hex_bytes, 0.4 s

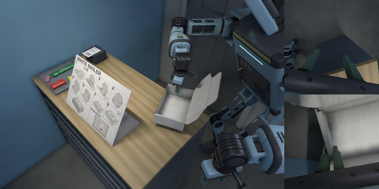R 189 759 796, 0 100 1, -37 1 -93, 9. L 235 691 269, -1 100 1, -98 -1 -19, 60. Base. Camera 836, -1 71 71, 100 2 0

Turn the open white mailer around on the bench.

A5789B7EF7EE80AD4BFFA8587FB800802807795745800800800
